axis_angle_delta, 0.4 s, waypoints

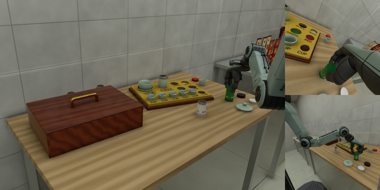R 468 -446 78, 4 -2 -100, 76 -64 4, 37, tips 20 26 148, 31 82 150, 8 82 149, -14 51 68. Base. Camera -96 771 555, 66 -64 -40, -69 -72 3

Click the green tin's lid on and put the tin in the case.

position: -0.1 0.1 -1.1; rotation: 0.77 0.64 0.00 0.7; gripper: 2.2; thumb: 0.4 3.7 -1.2; index: -0.3 -1.9 -0.5; middle: -0.1 -1.7 -0.6; ring: 0.0 -0.1 0.1
base: 0.0 0.0 0.0
